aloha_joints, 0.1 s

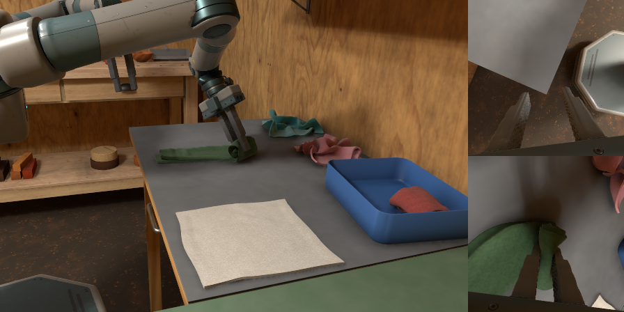R joints 109 25 -123 104 -99 88 54, 639 -247 830, 21 -50 -84, 32 -77 55, 17. L joints 106 53 -88 135 104 -79 13, 443 169 940, 9 -24 -97, -94 -34 0, 50. Torso joints 567. Base. Camera 76 -1135 1203, 48 80 -35, 86 -51 3
[1.851, 0.917, -1.537, 2.358, 1.809, -1.379, 0.234, 0.39, 1.910, 0.431, -2.150, 1.824, -1.726, 1.543, 0.948, 0.14, 0.567, 0.000, 0.000, 0.000]

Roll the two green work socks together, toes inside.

[1.851, 0.917, -1.537, 2.359, 1.809, -1.378, 0.234, 0.39, 1.905, 0.344, -2.191, 1.834, -1.767, 1.623, 1.040, 0.19, 0.567, 0.000, 0.000, 0.000]
